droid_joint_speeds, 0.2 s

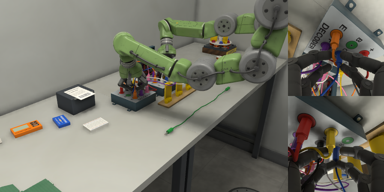R joints -8 48 22 19 162 135 -77, 583 -2 71, -37 46 -81, -79 -62 1, 12, tips 18 -14 131, 18 14 130, -18 6 143, -18 -7 143. L joints 15 7 50 52 161 130 -17, 595 215 76, 18 -42 -89, 81 57 -10, 12, tips 18 14 131, 18 -14 130, -18 -16 146, -18 17 147. Torso joints 674. Base. Camera -140 1025 560, 58 -69 -43, -76 -65 0

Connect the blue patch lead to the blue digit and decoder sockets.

[0.00, -0.01, 0.01, 0.00, 0.00, 0.00, 0.00, 0.91, 0.000, 0.000, 0.000, 0.000, 0.000, 0.000, 0.000, 0.024, 0.006, 0.000, -0.005, 0.000, 0.00, 0.00, 0.00, 0.00, 0.00, 0.00, 0.00, 0.91, 0.000, 0.000, 0.000, 0.000, 0.000, 0.000, 0.000, 0.000, 0.000, 0.000, 0.000, 0.000, 0.000, 0.000, 0.000, 0.00]
